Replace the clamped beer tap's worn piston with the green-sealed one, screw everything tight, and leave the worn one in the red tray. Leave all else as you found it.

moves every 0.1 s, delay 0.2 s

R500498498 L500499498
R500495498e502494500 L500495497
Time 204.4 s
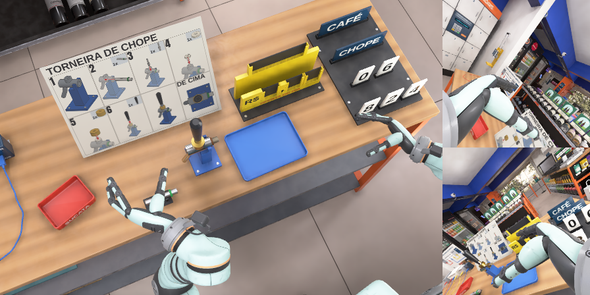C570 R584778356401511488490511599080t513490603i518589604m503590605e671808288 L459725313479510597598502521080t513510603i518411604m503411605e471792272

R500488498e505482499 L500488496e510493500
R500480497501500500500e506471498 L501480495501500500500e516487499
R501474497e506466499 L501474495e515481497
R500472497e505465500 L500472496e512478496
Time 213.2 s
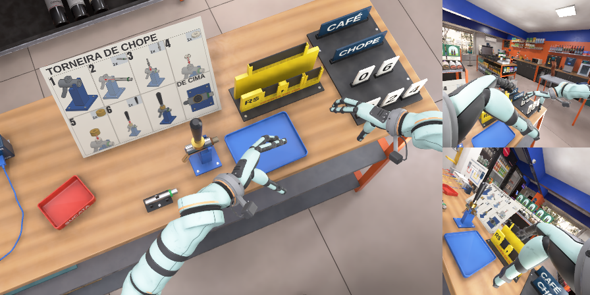C570 R575783366461591510433464565080t513490603i518589604m503590605e667740304 L526745324579561509504510401080t513510603i518411604m503410605e453763250

L479524502493486518500e501495503
L481518501495488515500e501496503
L484512500497489511500e501498502
L488506500498492508500e501498502
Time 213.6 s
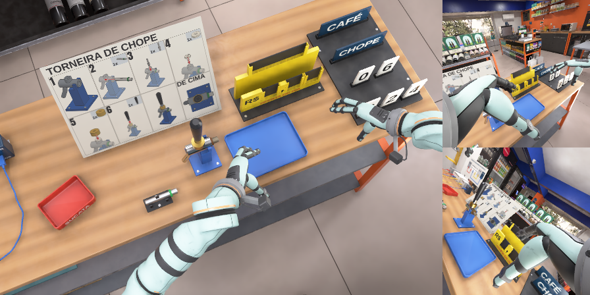C570 R575783366461591510433464565080t513490603i518589604m503590605e667740304 L516760326555583513525499403080t513510603i518411604m503410605e453762251

L493503499499496505500e501499502
hold
L499499498
hold
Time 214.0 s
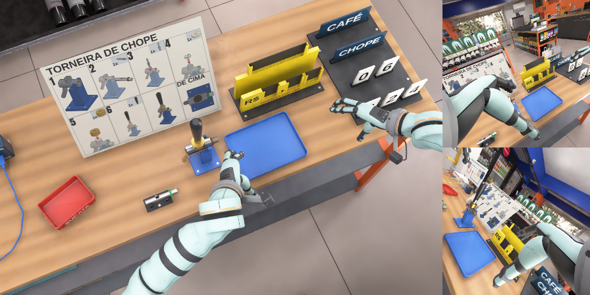C570 R575782366461591510433464565080t513490603i518589604m503590605e667740304 L512763326544588516535500406080t513510603i518411604m503410605e453761251

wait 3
L500498498
L500497497
L499497497
hold
hold
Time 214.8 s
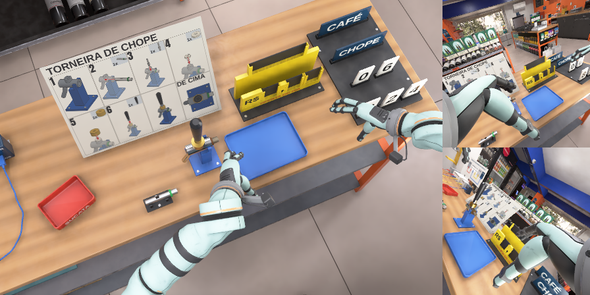C570 R575782366461591510433464565080t513490603i518589604m503590605e667740304 L512763326544588516535500406080t513510603i518411604m503410605e453761251

hold
Rm500498500
Ri498500500m500483498
Ri496500500m500460486
Ri496500500m501452466
Ri497500500m502465461
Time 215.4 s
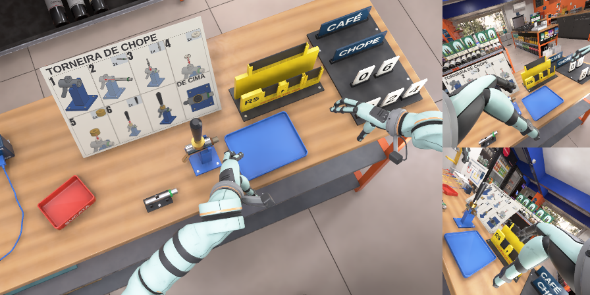C570 R575782366461591510433464565078t513490603i516589604m503572603e667740304 L512763326544588516535500406080t513510603i518411604m503410605e453761251

Rm502485470
hold
hold
hold
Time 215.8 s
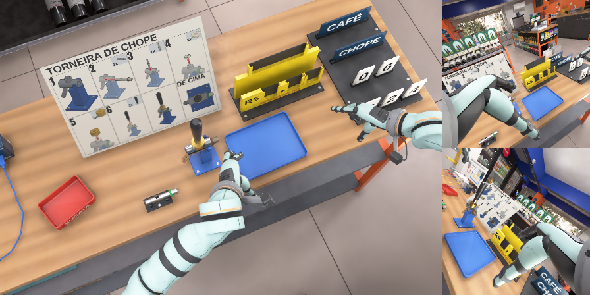C570 R575782366461591510433464565061t513489603i513589604m505537564e667740304 L512763326544588516535500406080t513510603i518411604m503410605e453761251

B502503498
B506510493
L498499499500499500500 B511519487
B516527481
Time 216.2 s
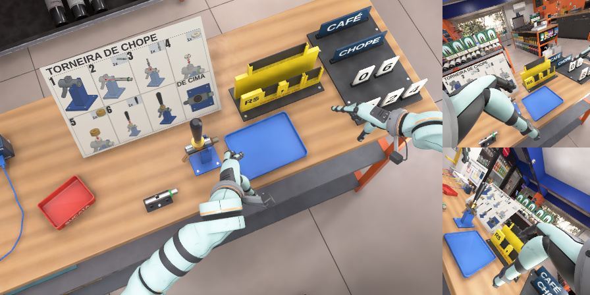C570 R575782366460591510434464566060t513490603i513589604m506537563e666740304 L512762327544588516534500406080t513510603i518411604m503410605e451761252

B520535476
B525542471
B529547466
B532552463
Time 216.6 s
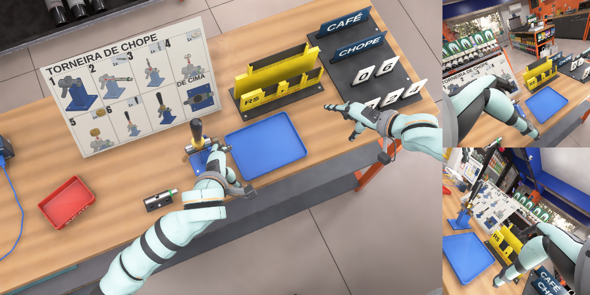C570 R568782366461591513439464571060t513490603i513589604m506537563e655741298 L502763332545588513528500404080t513510603i518411604m503410605e437761262

B533555461
B534556460
B535557460
B535556460
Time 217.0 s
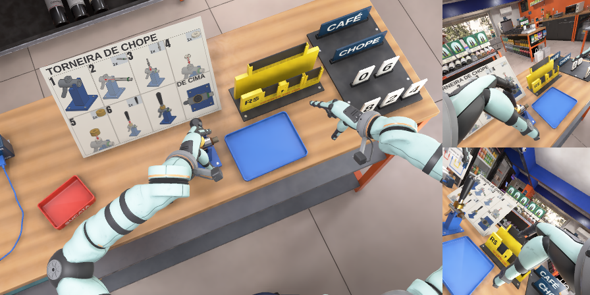C570 R558782369463591517448464577060t513490603i513589604m506537563e637741290 L488763342546588508516500401080t513510603i518411604m503410605e416761281

B533554462
B530550465
B527545468
B523538473
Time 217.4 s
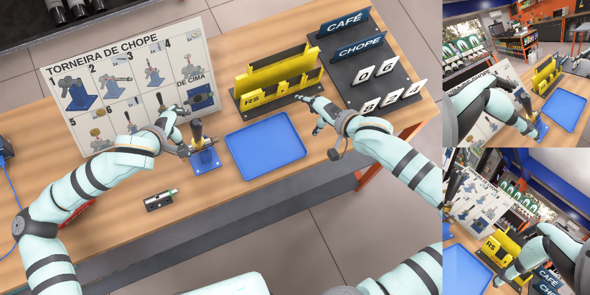C570 R548782372466591522457464583060t513490603i513589604m506537563e617740285 L476763354547588502504500400080t513510603i518411604m503410605e397760301

B518531478
B514523483
B509514490
L503498498 B504506496
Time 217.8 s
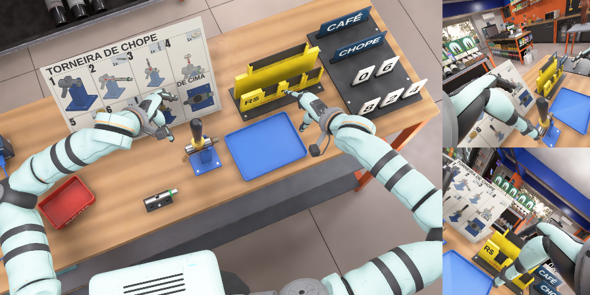C570 R543782375468592524463464586060t513490603i513589604m506537563e606740283 L469763362547588499497500400080t513510603i518411604m503410605e388760315

hold
hold
hold
hold
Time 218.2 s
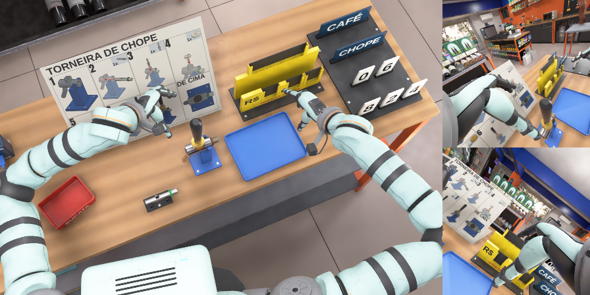C570 R543782375467591524464464586060t513490603i513589604m506537563e605740283 L469763362547588498497500400080t513510603i518411604m503410605e386760316

hold
hold
hold
hold
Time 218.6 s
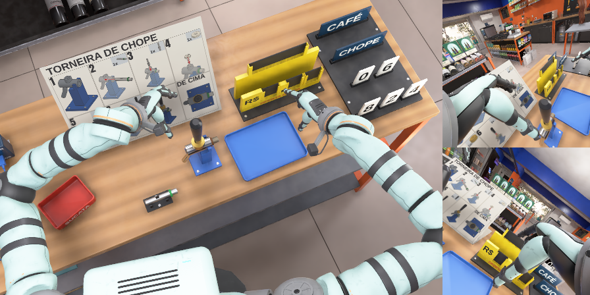C570 R543782375467591524464464586060t513490603i513589604m506537563e605740283 L469763363547588498497500400080t513510603i518411604m503410605e386761316

L501503499500504500500t500498501i500502501m500503500
L503509502500509500500t500492501i500508501m500508500
L505518505500517500500t500489501i500512501m500512500
L508526507500524500500t500488500i500512500m500512500
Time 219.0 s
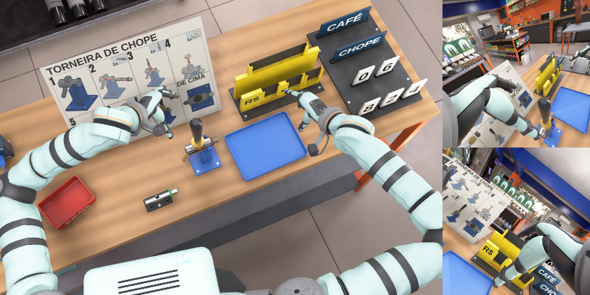C570 R543782375467591524464464586060t513490603i513589604m506537563e605740283 L470765363546588495490500400080t513508604i518414605m503413605e387763316

L511532507501530499500t500493500i500505500m500503500
L513535506501534499500t500487501i500507501m500504500
L514535503500536500500t500497500i500502500e528518502
L514533501500536500500t500495500i500503500m500505500
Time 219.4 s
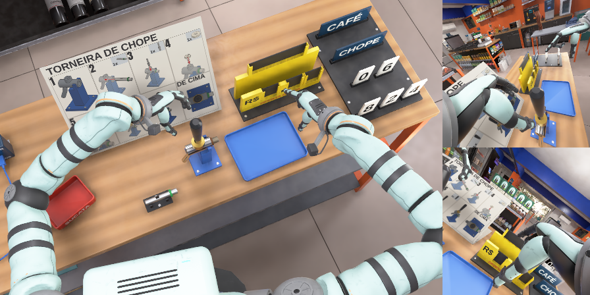C570 R543782375467591524464464586060t513490603i513589604m506537563e605740283 L475779366540588476449500414059t513496605i518425606m503422605e393773315

L514530498501535499500i500501499m500505500
L512527496501534500500t500497500i500503500m500505500
L509525495501532500500i500504500m500505500
L507522494501530500500t500489499i500507500
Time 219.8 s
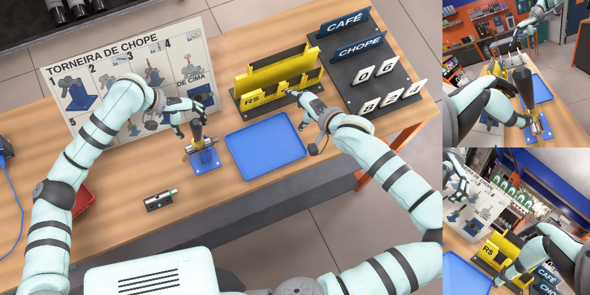C570 R543782375467591524464464586060t513490603i513589604m506537563e605740283 L481793365522588458412500453050t513491605i518428605m504428605e408775318

L505518493501525500500t502472493i500518497m500509498
L503514493501520500500t500495500i500504500m500503500
L501510494501514501500t499508501i500496500m500499500
L502509495500509501500t498515502m500497501
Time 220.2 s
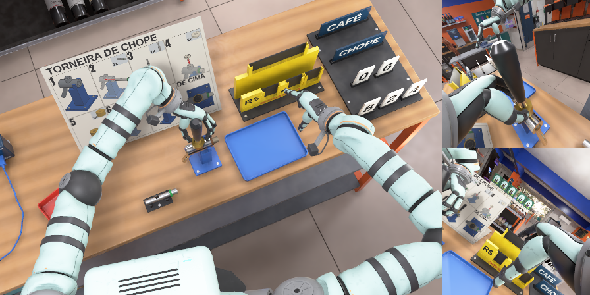C570 R543782375467591524464464586060t513490603i513589604m506537563e605740283 L483801363505588453400501490025t515476603i518442604m504436604e422769320

Lt495517501
L498508498t492518501
L496508498501500500500t491518501
Lt490518501
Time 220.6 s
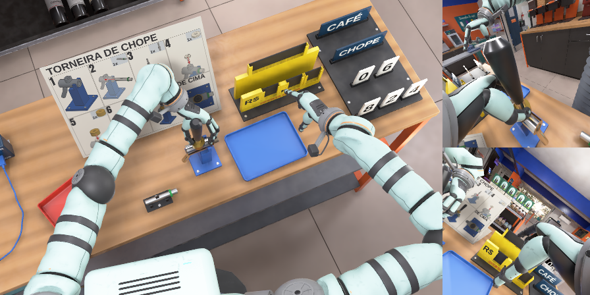C570 R544783375467591524464464586060t513490603i513589604m506537563e605741283 L484802362500588452400500499036t519481603i518433605m503433605e428765321

Lt491508502i500503500m500503500
L493511498t493499502i500508500m500508500
L491515498501498499500t494495502i500512500m500512500
L493515498t493506502i500500501m500499500
